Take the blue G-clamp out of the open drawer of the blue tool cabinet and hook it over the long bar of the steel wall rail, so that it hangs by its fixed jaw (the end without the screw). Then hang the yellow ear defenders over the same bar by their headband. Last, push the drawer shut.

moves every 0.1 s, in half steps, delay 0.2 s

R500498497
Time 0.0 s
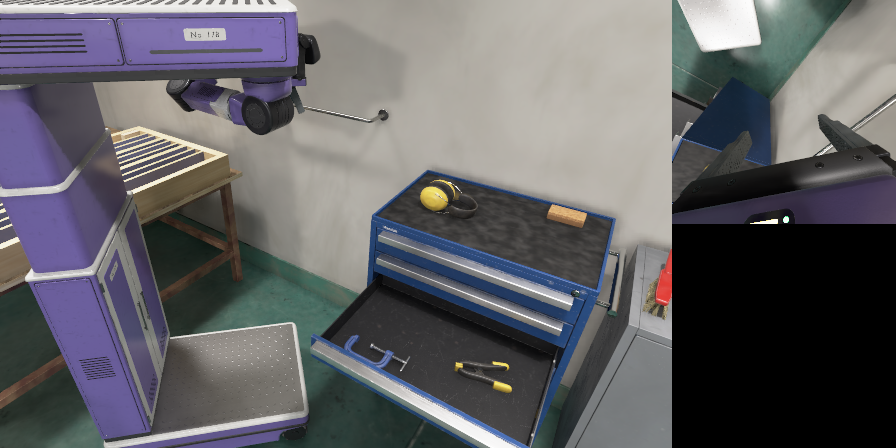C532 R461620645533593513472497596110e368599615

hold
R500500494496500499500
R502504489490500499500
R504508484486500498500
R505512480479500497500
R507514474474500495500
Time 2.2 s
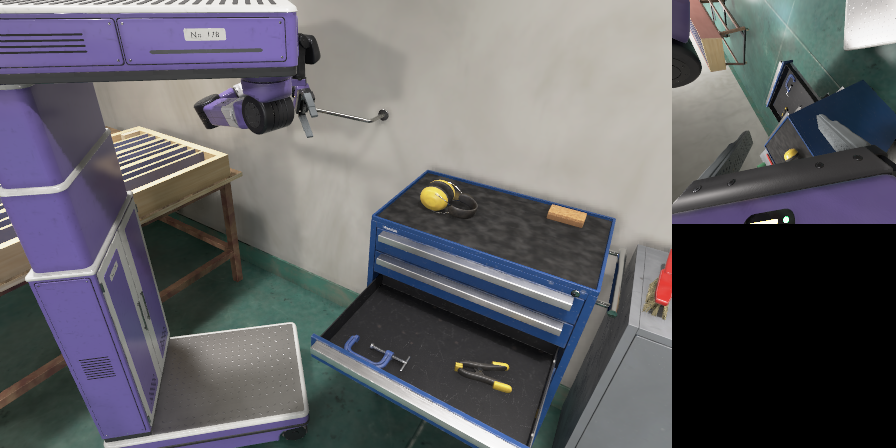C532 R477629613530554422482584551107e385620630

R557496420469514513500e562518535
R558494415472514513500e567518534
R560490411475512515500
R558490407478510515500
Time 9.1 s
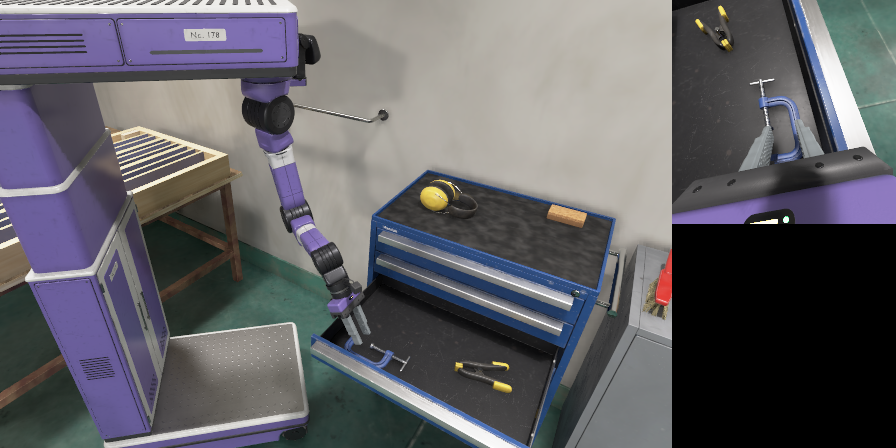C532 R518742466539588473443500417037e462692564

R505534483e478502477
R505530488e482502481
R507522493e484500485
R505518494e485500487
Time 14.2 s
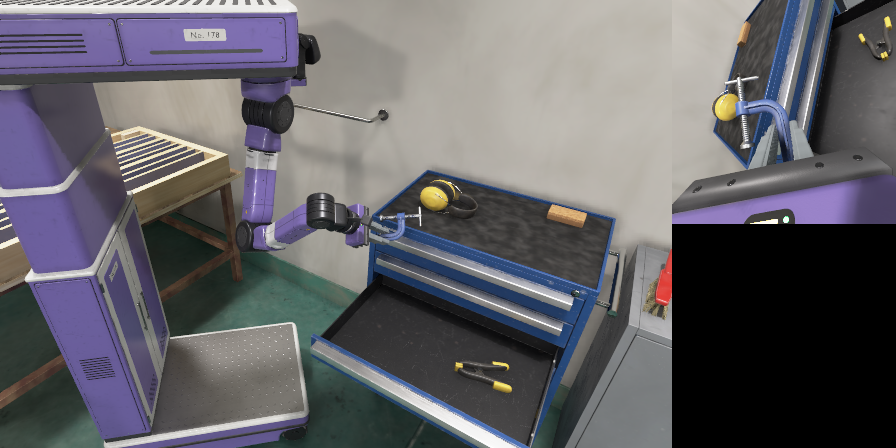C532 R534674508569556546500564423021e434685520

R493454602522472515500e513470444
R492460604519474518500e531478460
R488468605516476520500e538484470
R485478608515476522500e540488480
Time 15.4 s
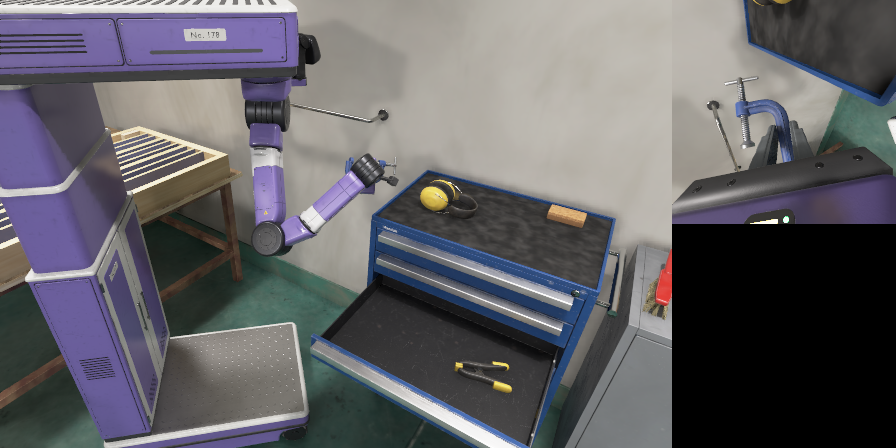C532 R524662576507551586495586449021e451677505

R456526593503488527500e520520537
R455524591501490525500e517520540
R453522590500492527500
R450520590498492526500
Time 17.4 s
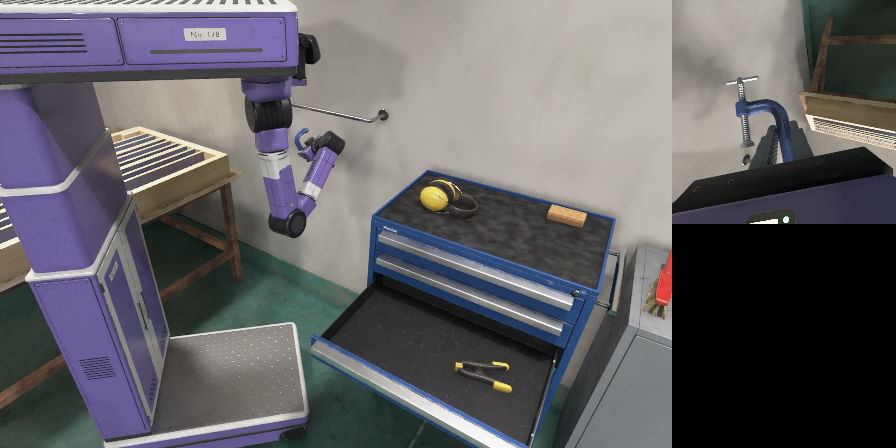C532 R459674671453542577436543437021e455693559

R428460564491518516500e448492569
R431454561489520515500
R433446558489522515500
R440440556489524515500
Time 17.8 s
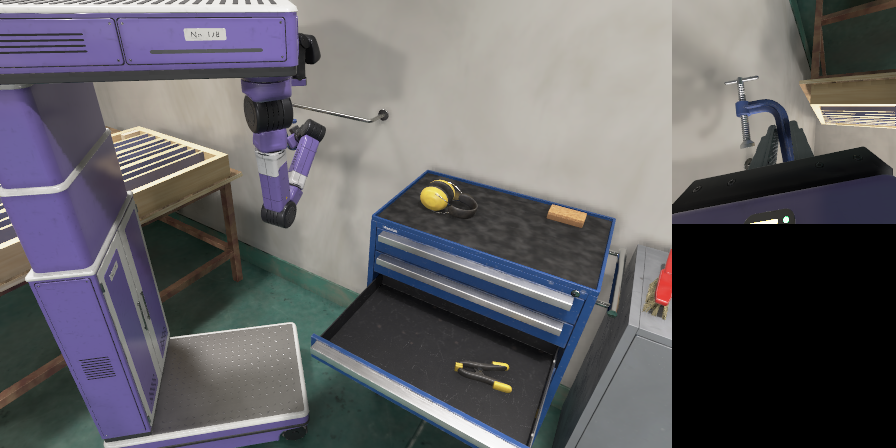C532 R445669684455544578426531440021e445693575

R447440546491524516500
R456444533492524515500
R468454523495520512500
R477462514496514510500
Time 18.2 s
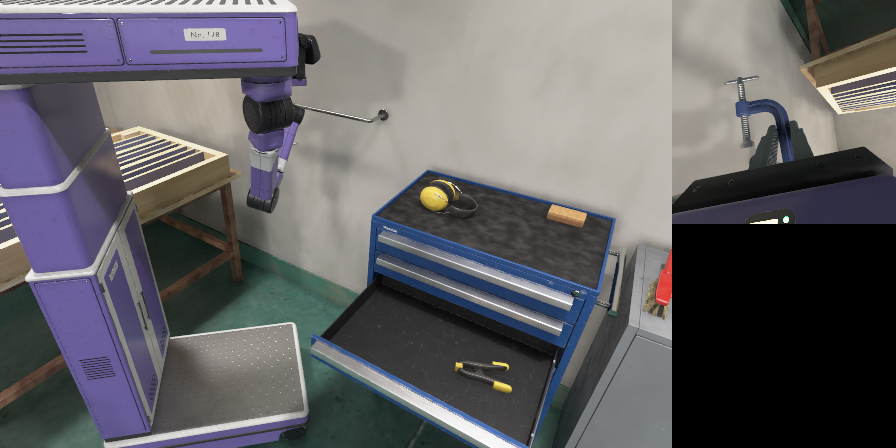C532 R430656699465547581413514453021e429687591

R485472508499508507500
R492480503500506503500
hold
hold
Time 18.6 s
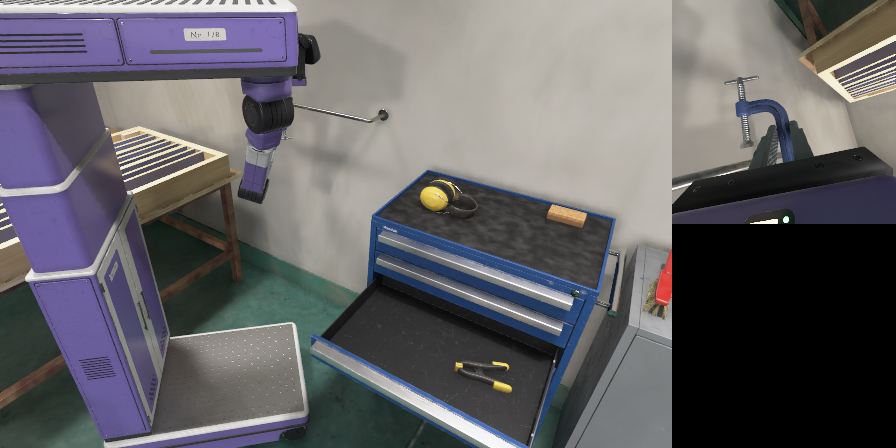C532 R424649703470548582407505464021e420682598

R500496497
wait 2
R500494497
hold
R500494494
R500494494
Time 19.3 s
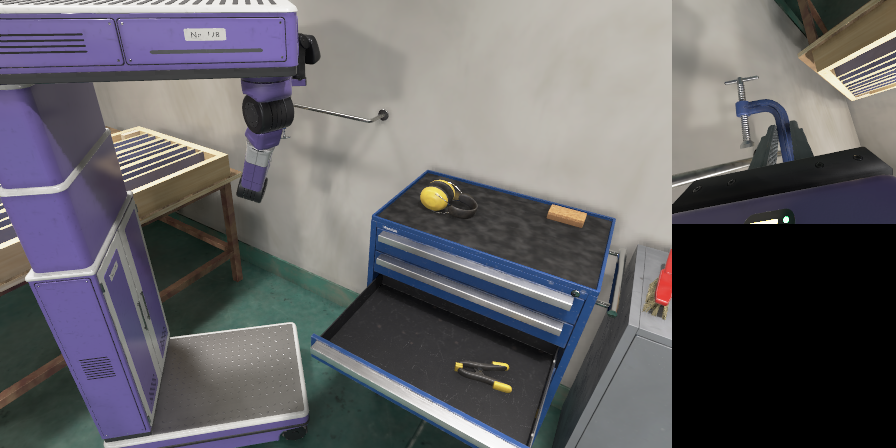C532 R423648703471548583406504465021e419681599

hold
hold
R503494503
R508494510
R515494516
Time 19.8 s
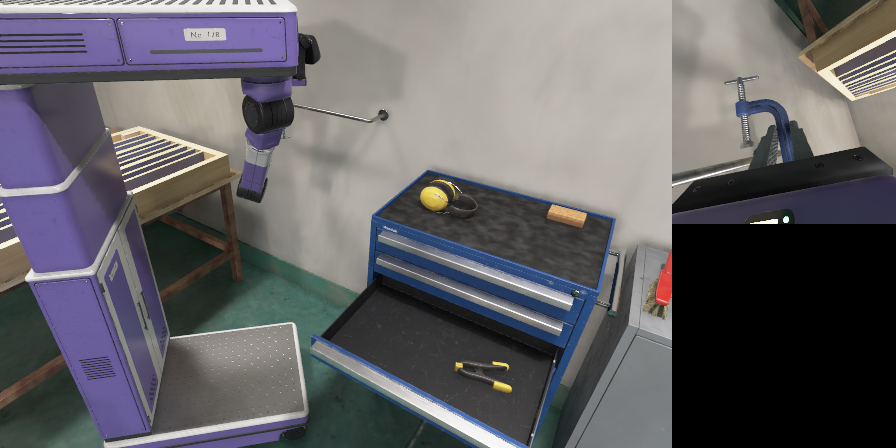C532 R423648703471548583406504465021e419681598

R519494523501500501500
R525496531
R527496536
R527496533
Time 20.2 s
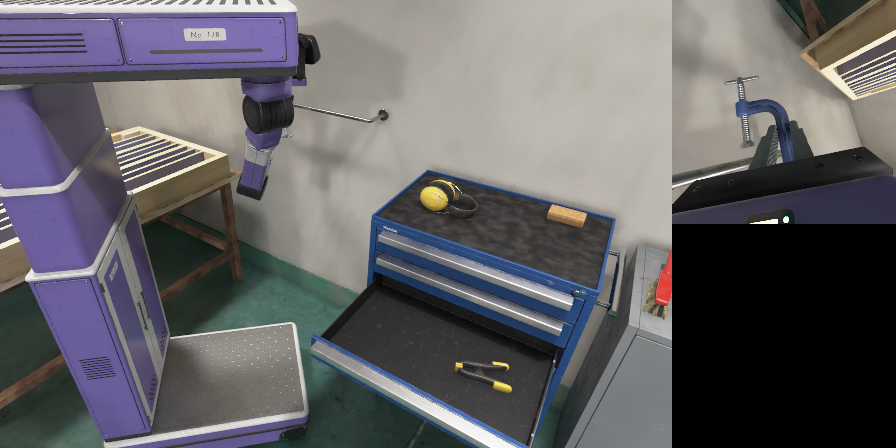C532 R426648706471548583407504465021e419680602

R523498529
R518502522
R513504515
R509504508
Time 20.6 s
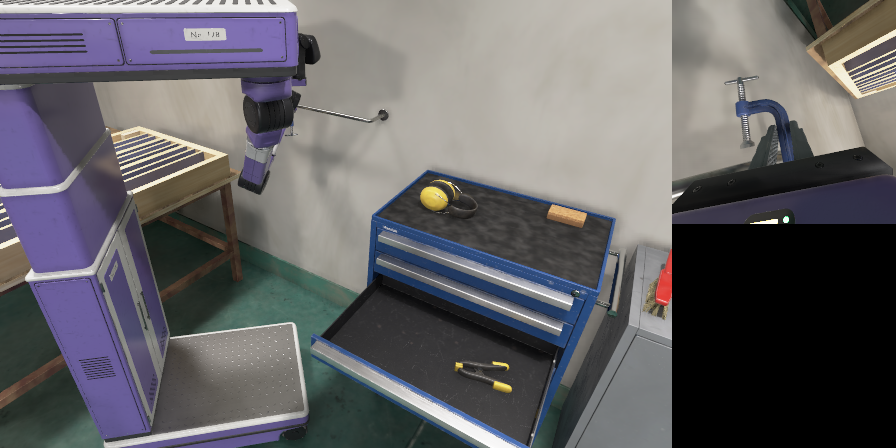C532 R432648715471548583407504465021e420676608

R506506503
R504504498
R501500499
R500498497
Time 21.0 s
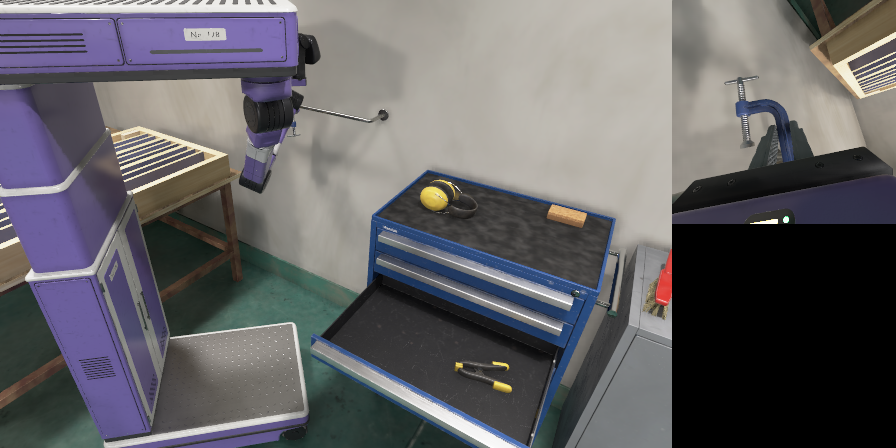C532 R434650718471548583406504465021e421676609

hold
hold
hold
R500496497500500500512
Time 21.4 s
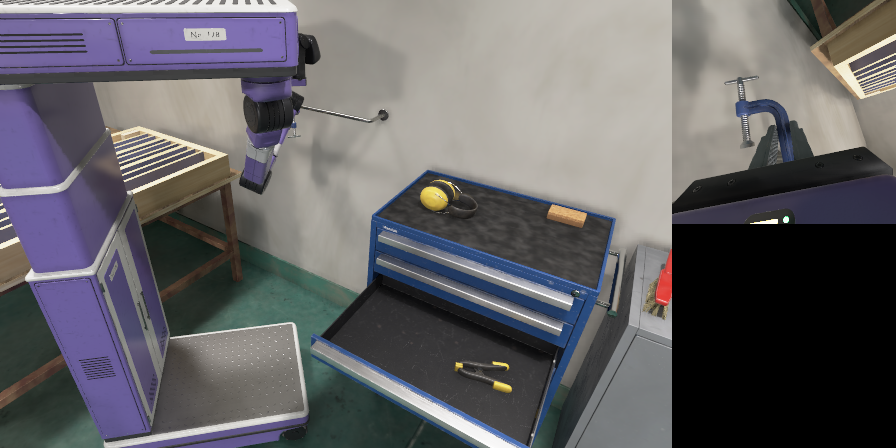C532 R434652718471548583406504465021e421677608

hold
hold
hold
R501498496
R504494490
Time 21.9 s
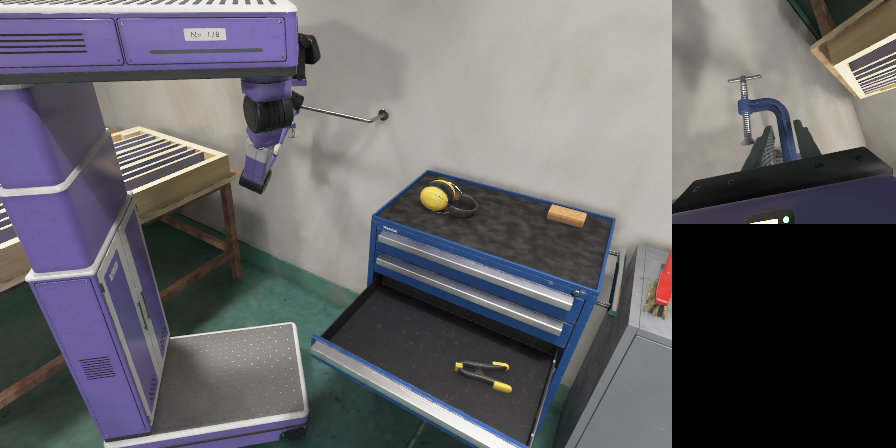C532 R434651718471548583406503465033e421677608

R505488480
R509482470e497500500
R514476458e499498501
R518470451
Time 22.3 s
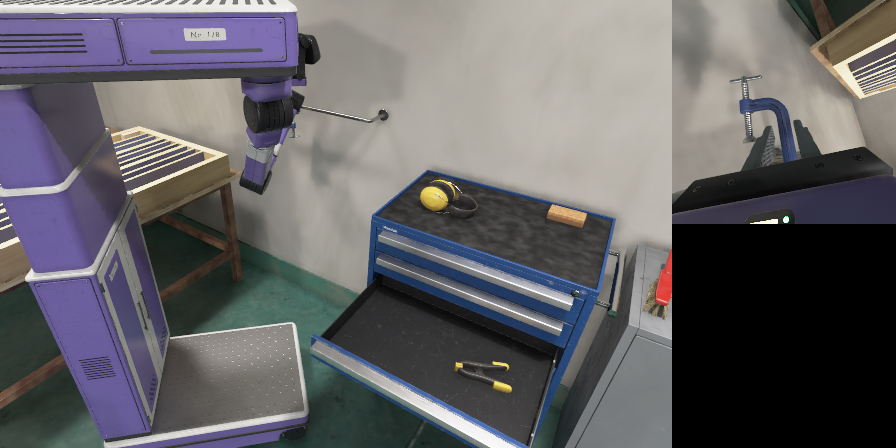C532 R435650715471548583406504465033e422677608

R518470451
R515474457
R511478467
R507484477
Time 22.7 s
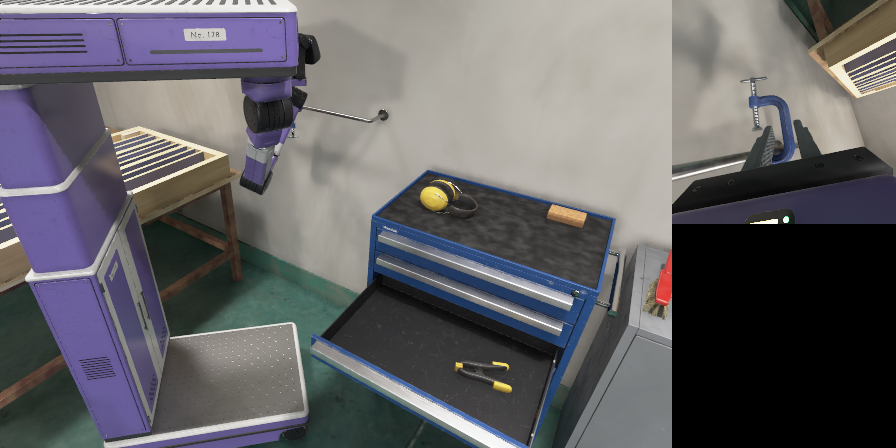C532 R438645706471548583406504465033e422677608

R504490487
hold
hold
hold
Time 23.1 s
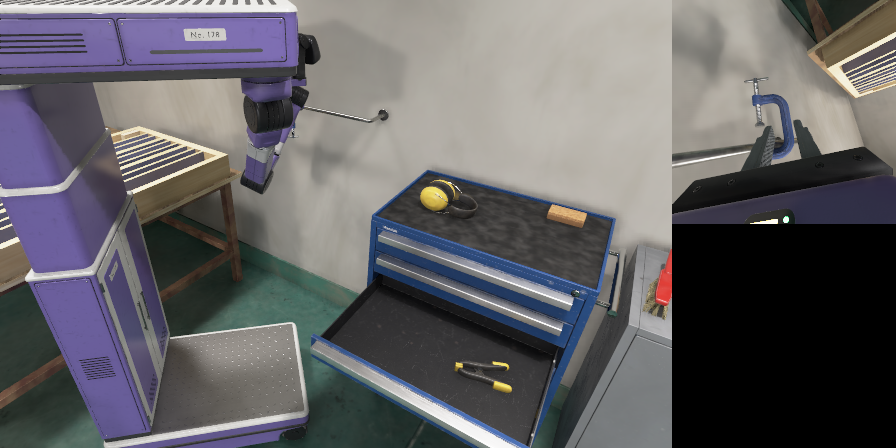C532 R440642701471548583406504465033e423677609

R501504496501498499500
R504514493501496499500
R508528488501494496500
R512542484503492494503
R519558477504488490500
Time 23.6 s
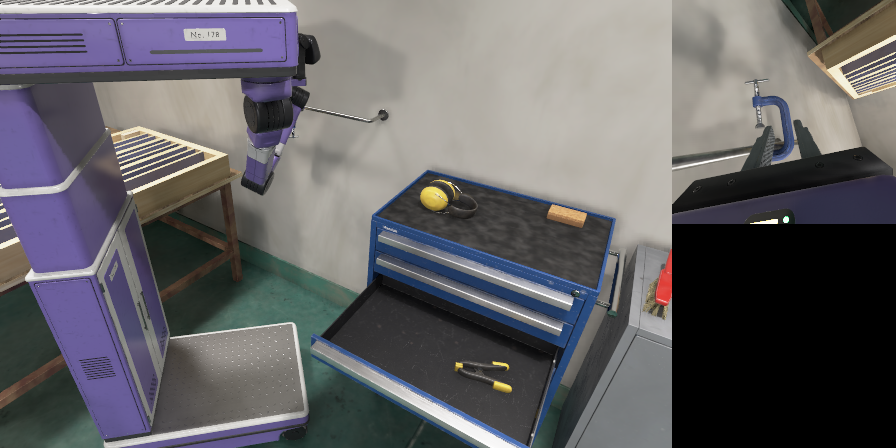C532 R441644701470548582407504464033e424678608

R528570469505486488506
R538574459508486488500
R546574450509484487508
R557566444511484483500
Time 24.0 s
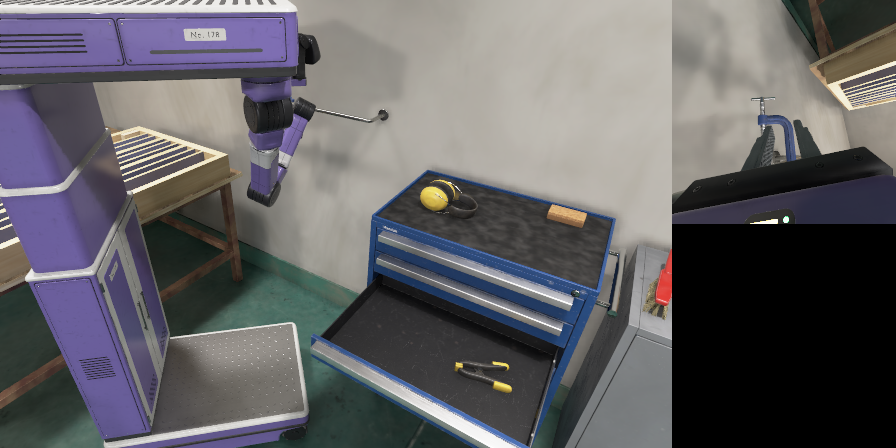C532 R445656696467548581411512456033e432686595

R564558439512486481500
R568548435513488480500
R569540430513488480504
R570530429512488478500e558496398
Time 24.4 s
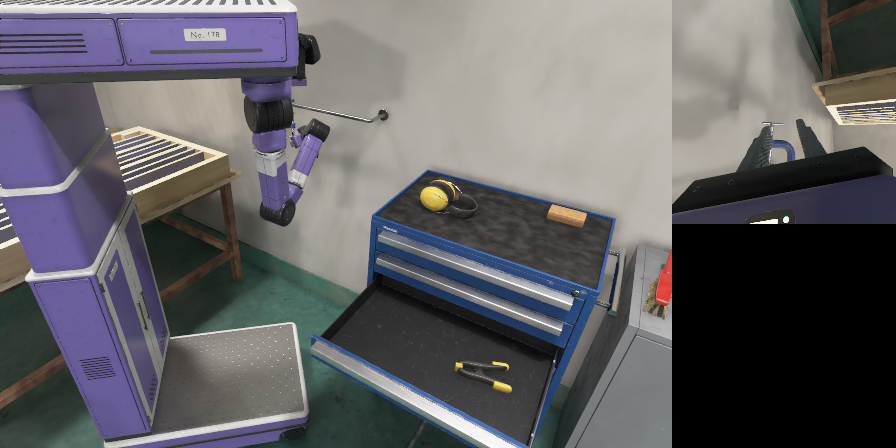C532 R457671684464546581419527448041e447693572

R575524427513490477500e552488404
R573516426513490474500e541486410
R572510422512492473504e529484418
R570504420510492474500e522480428
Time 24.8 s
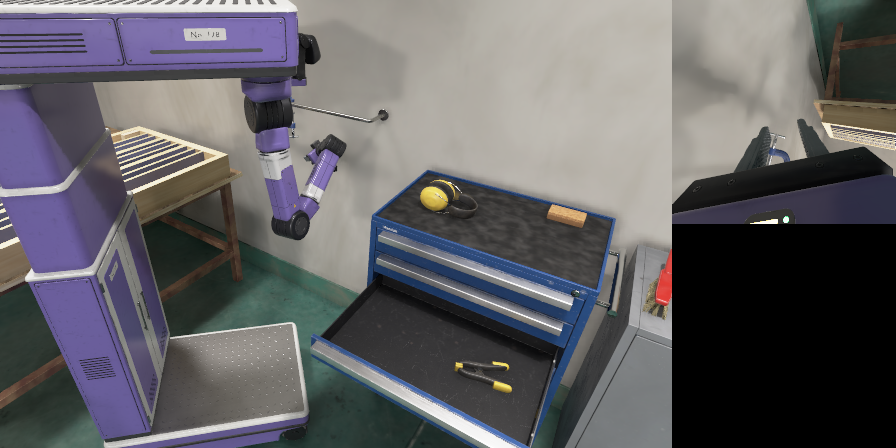C532 R473679669465545582429545445045e460692550

R570500420509492473500e517478434
R569494419507492471500e514478440
R566488416507492471504e513478444
R564482415506492473500e513478447
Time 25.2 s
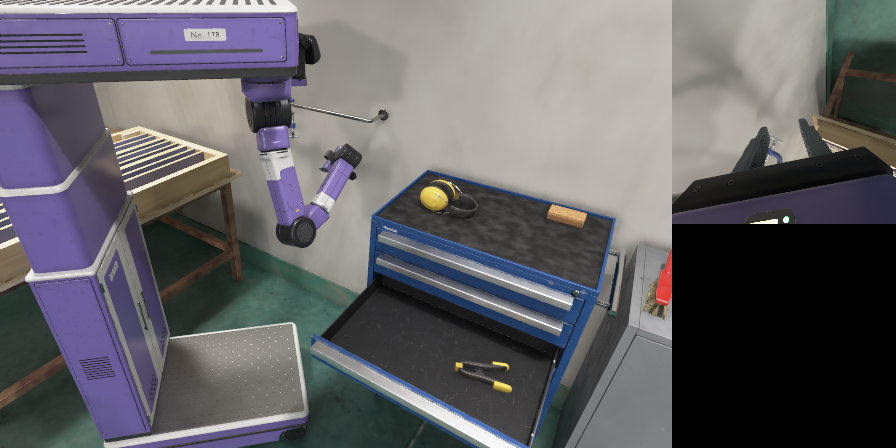C532 R489681651469545584444563446049e465688533

R563476416504492471500
R560474417503494470500
R560470417502496472504
R557466417500496470500
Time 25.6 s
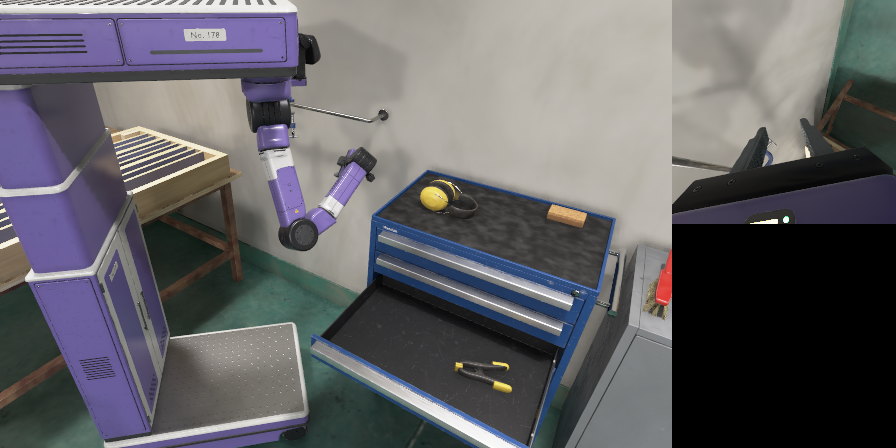C532 R502678635474547584460574446053e468683521

R556462418500496470503
R556460418497498470500
R557460417494500468500
R554462417494500465500
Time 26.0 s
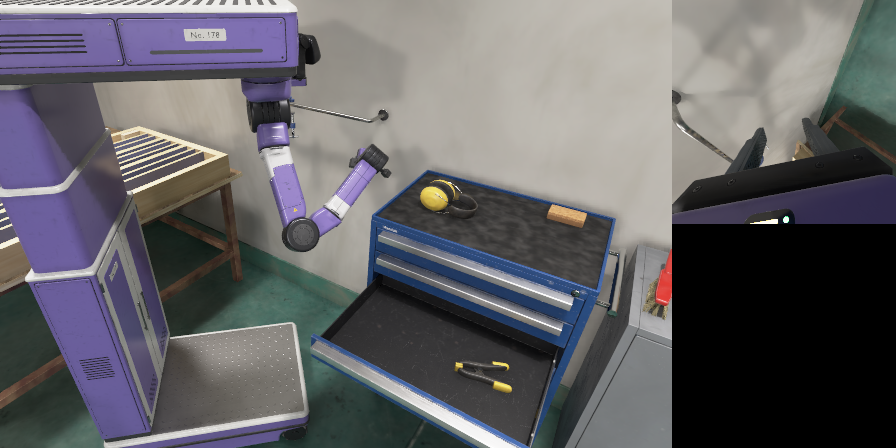C532 R515671616482552584480582446060e471677510

R553464418491500465504
R552468423490502466500
R549470426489502465500
R546476429487502467500e490476472
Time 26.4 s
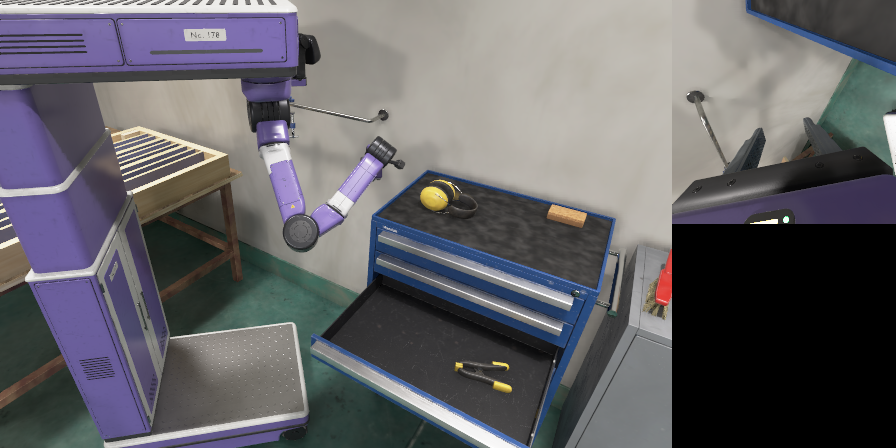C532 R529662595498559581504581441064e472668498

R548480430487502467504e491480478
R551484433484504467500e488482478
R551486435484504467500
R554490438483504468500
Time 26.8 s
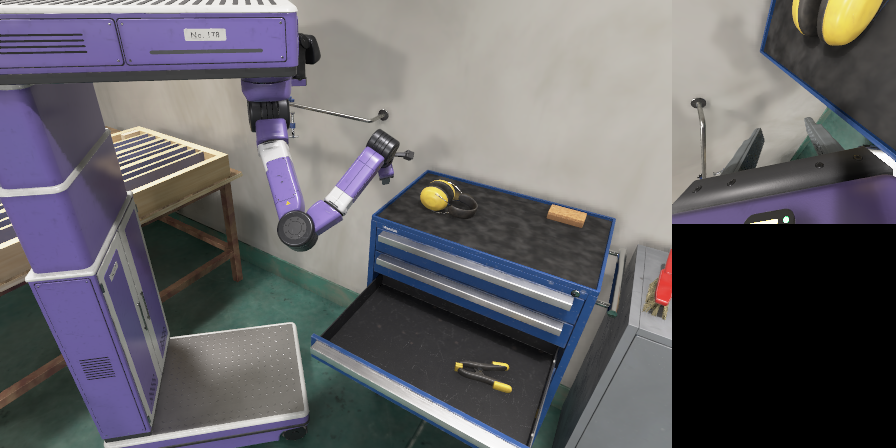C532 R540657579515564575523571434068e470662492

R557494441482506467504
R561498445482506467500
R566500449483506468500e494502500
R569502452482506470500e502504504
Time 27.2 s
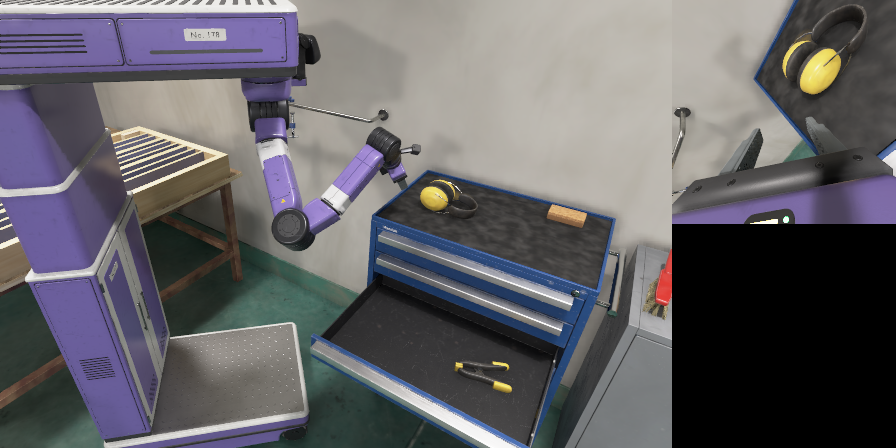C532 R552655565534568566537554425072e468658488

R572502457480506468505e503506506
R576506461480506468500e506506508
R575508468479506470500e508508510
R570508474480506471500e509510511
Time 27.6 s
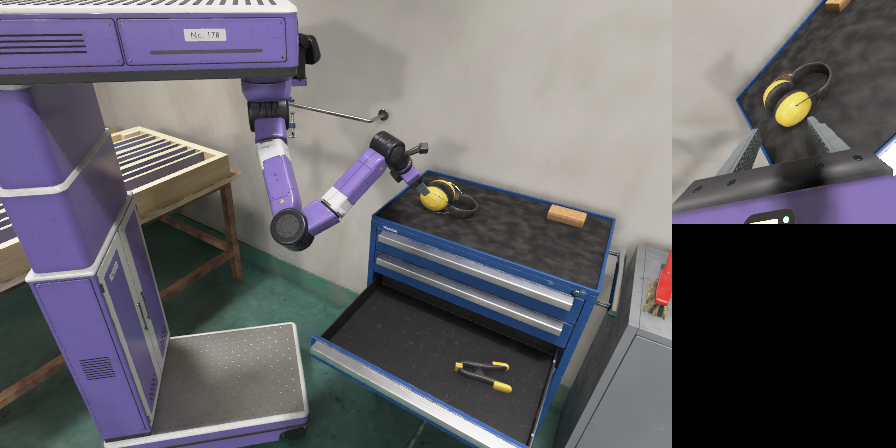C532 R567655554552566555545534417077e468658488

R560506479480504474500e509510511
R550506484484502480500e509508511
R538504491488502484503
R524502495492502490500
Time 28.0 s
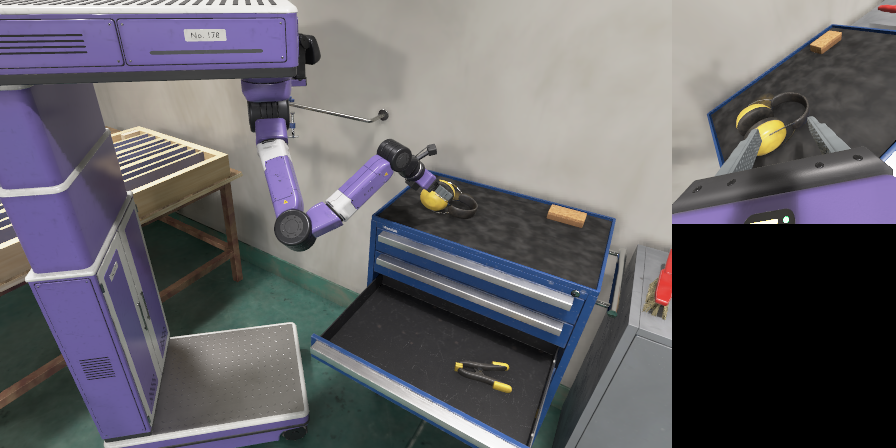C532 R583658547567561543547511412077e470660489

R513500498495502493500
R506498500
R500498500
hold
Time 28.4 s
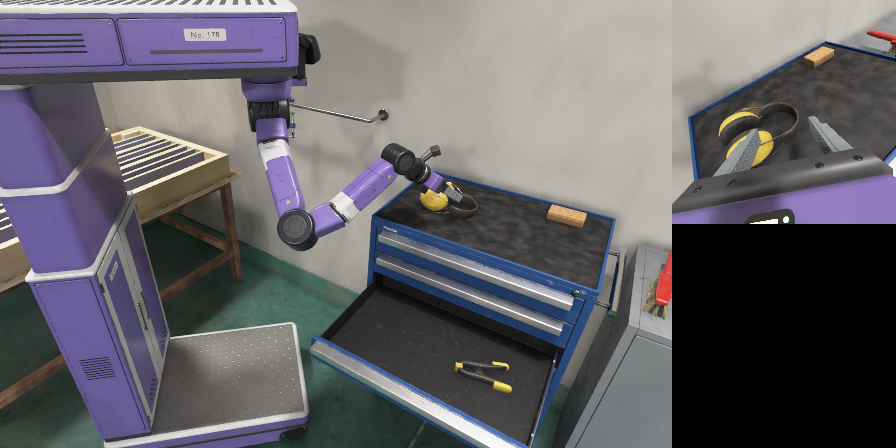C532 R589659546572558538547501412080e471661491

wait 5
R497498503
hold
R499498501
hold
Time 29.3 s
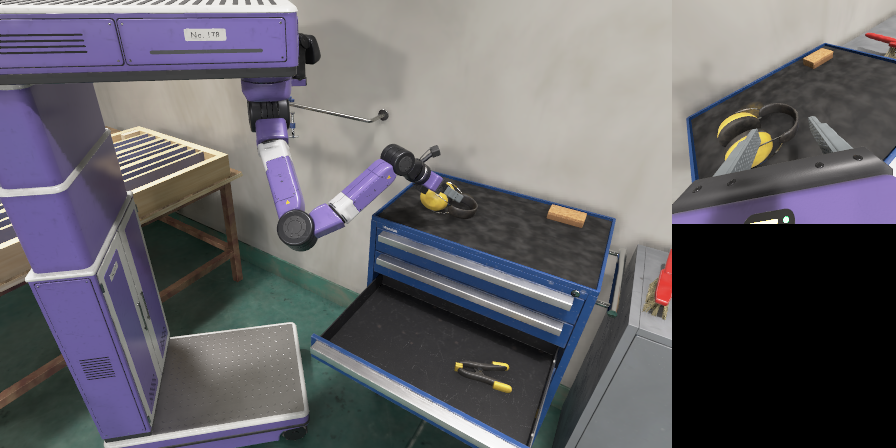C532 R589659546573557538546500411080e471661491

hold
R506500503500500500486
R514504505500500500472
R527512506
R540518510499498499475
R551524512
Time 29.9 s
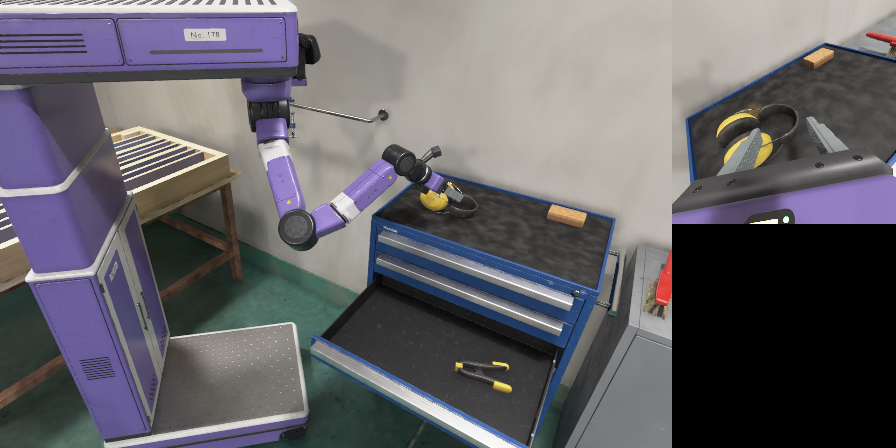C532 R590659546573557538546500411063e472661491

R557528514
R557528514500500500500
R550528513e536500520
R539528511
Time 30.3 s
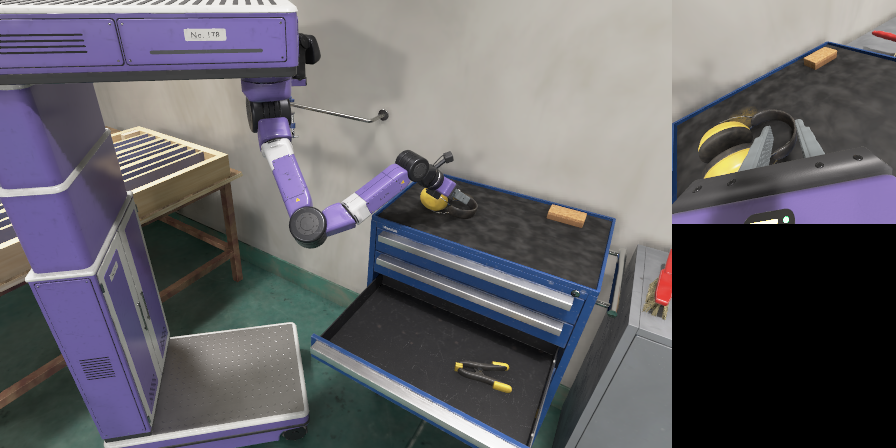C532 R601665549572557539547500412038e479659493

R527530509
R516530506
R509528505
R506524505
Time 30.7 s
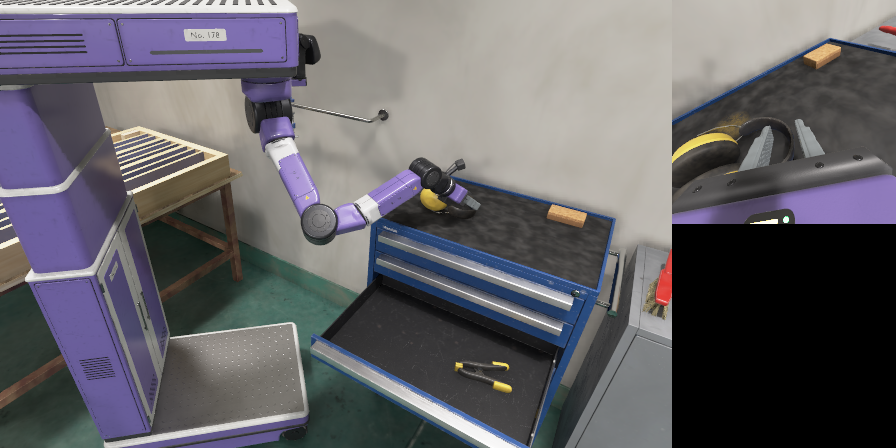C532 R611672551572557539548500412038e485659497

R504518504
R503512503
R501508501
hold
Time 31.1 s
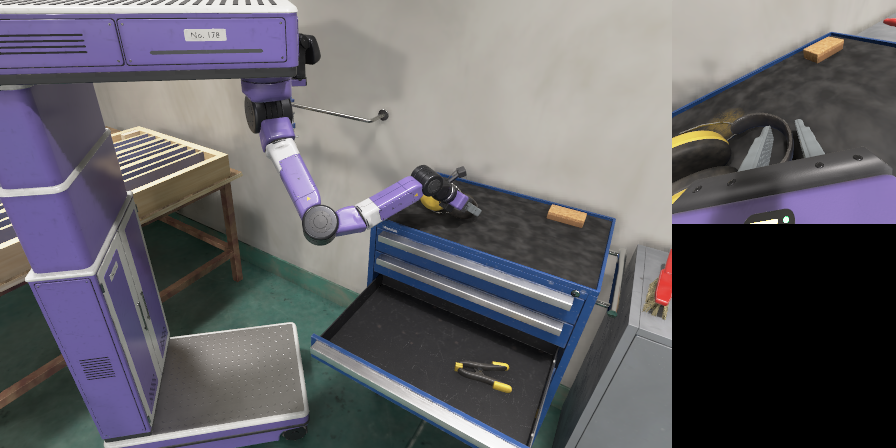C532 R612677552572557539547500412038e486661499

hold
R499496501500500500462
hold
hold
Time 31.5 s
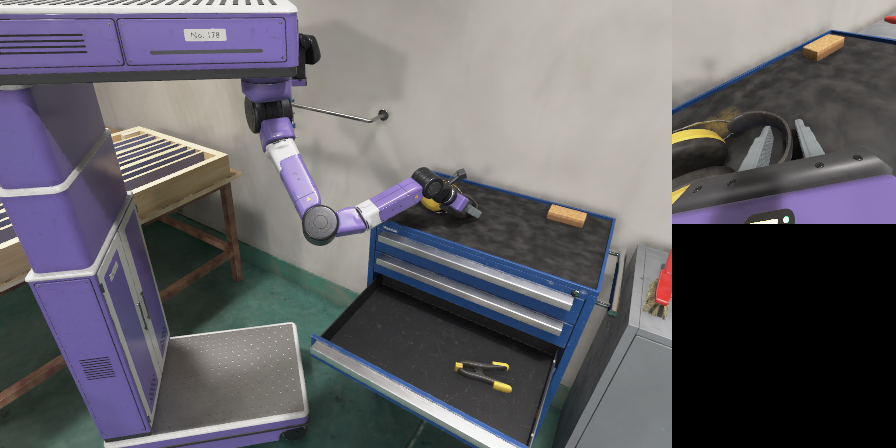C532 R613679552572557539547500412038e485662499

hold
hold
hold
R500488500
R501476501
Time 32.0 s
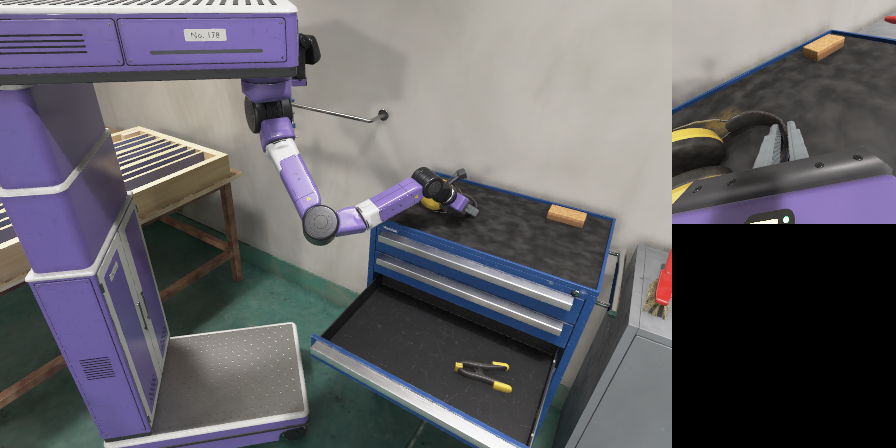C532 R613679552572557539547500412014e486662499

R504458504
R507442507e524476492
R510426507e531466490
R510416507e535456486
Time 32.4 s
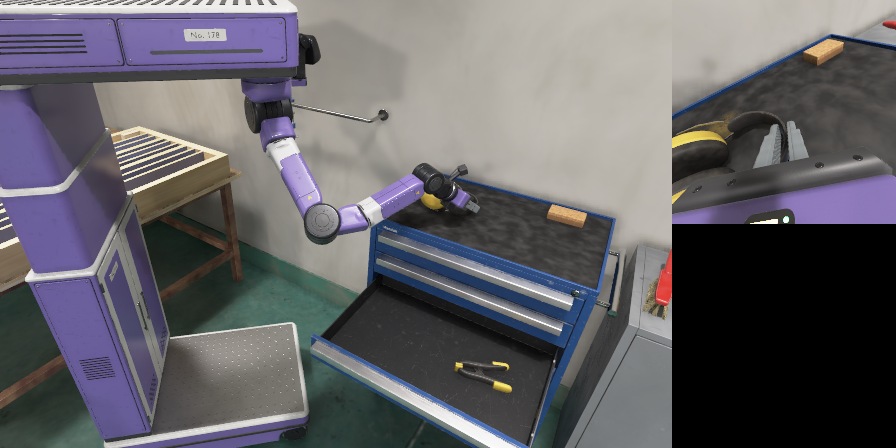C532 R613676552572557538547499412013e487659498

R509420505e533456487
R507432507
R506452505
R503470503
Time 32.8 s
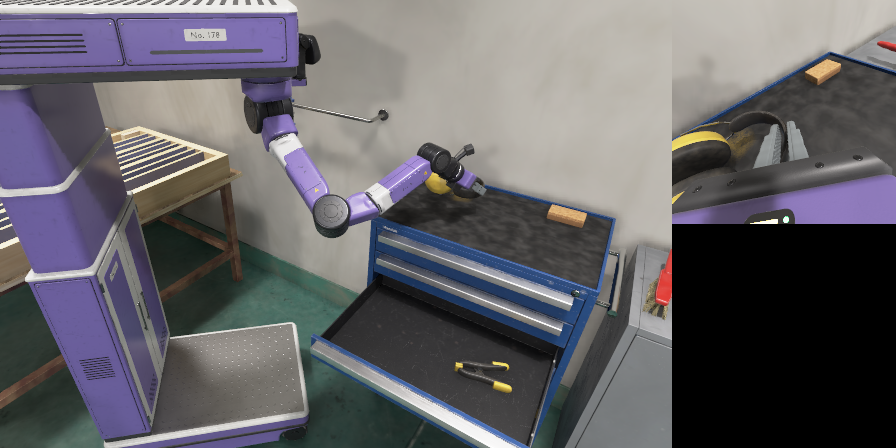C532 R616659554572557538547499412013e494651496

R500484500
hold
R499496501
R499496501503500503500
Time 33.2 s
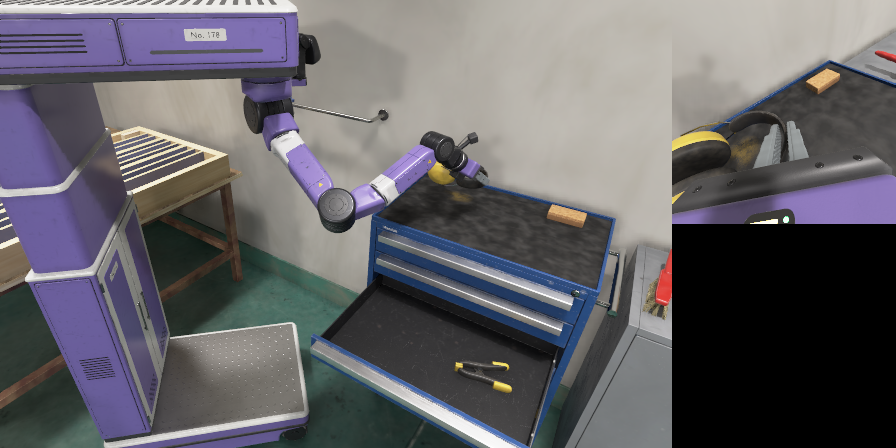C532 R617652554572557538547499412013e497647495

hold
hold
R493496507501500499500
R488496516501498499500
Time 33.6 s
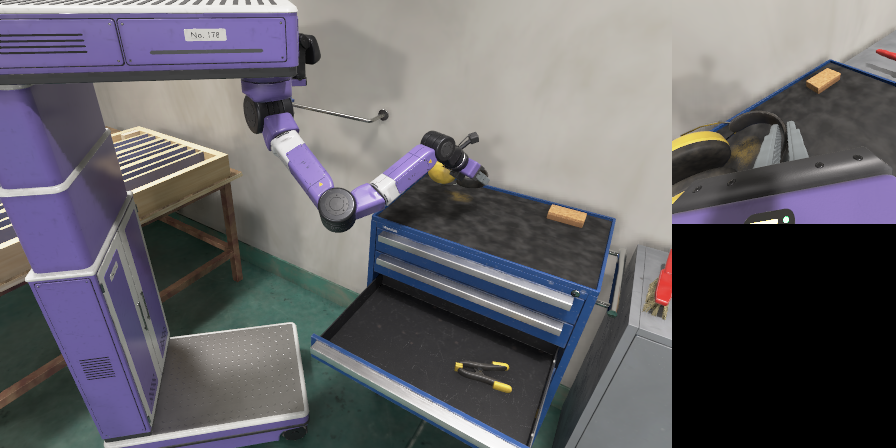C532 R617652554572558539547500412013e498646495

R481494529504496498500
R472494545506494497500
R460492561505492494500
R451490574505490491500e482538519
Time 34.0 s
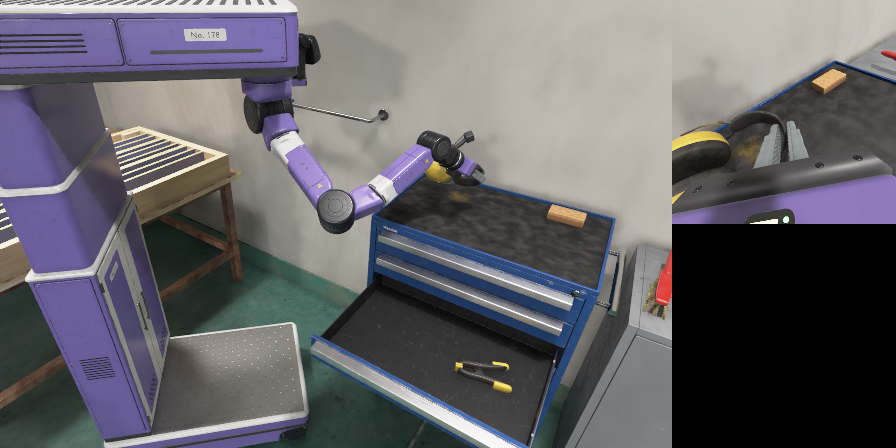C532 R614651559572556541549500413013e497648495

R443490583507488490500e480546525
R436490588508486488500e473550527
R430494588508488485500
R430498588506488484500
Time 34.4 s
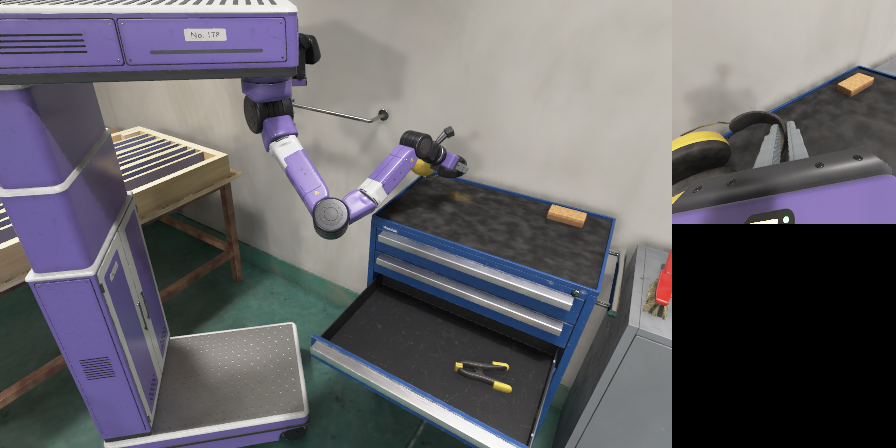C532 R603650575573549548556499417013e493656499

R432506587503488481500
R434510584499490477500
R439518585495492476500
R443524586489494476500e454562569
